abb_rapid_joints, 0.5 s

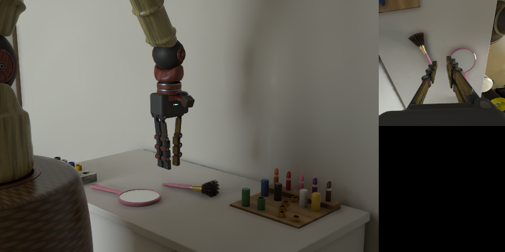R joints -15 21 36 88 0 35 -72, 580 147 101, 0 0 -100, -100 6 0, 27. Torso joints 248. Base. Camera -308 -874 477, 67 71 -21, 73 -69 -1
MoveAbsJ [-14.8,20.9,36.2,87.5,0.4,35.1,-72.1], vmax, fine, tool0;
g_MoveTo 27.1;
Set_torso [247.9];
Set_base [0.0,0.0,0.0];

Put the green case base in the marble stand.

MoveAbsJ [-0.1,24.1,34.7,83.7,-0.4,36.9,-88.6], vmax, fine, tool0;
Set_base [-0.1,0.1,0.0];
